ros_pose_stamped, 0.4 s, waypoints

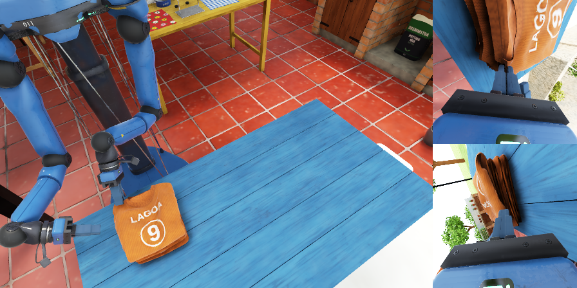R 525 -203 874, 27 84 -47, -15 -45 -88, 0. L 460 -104 868, 61 -21 -77, 72 -26 64, 6. Base. Camera 1003 53 1676, -56 26 -79, 51 86 -7
right_pose: {position: {x: 0.5255, y: -0.2027, z: 0.8737}, orientation: {x: -0.847, y: 0.133, z: -0.078, w: 0.508}}
right_gripper: {position: 0.0000}
left_pose: {position: {x: 0.4601, y: -0.1042, z: 0.8684}, orientation: {x: 0.768, y: 0.541, z: 0.199, w: 0.279}}
left_gripper: {position: 0.0061}
base: {forward: 0.0000, left: 0.0000, turn_left: 0.000}

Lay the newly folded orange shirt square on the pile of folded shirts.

left_pose: {position: {x: 0.4596, y: -0.1047, z: 0.8718}, orientation: {x: 0.768, y: 0.542, z: 0.197, w: 0.280}}
left_gripper: {position: 0.0075}
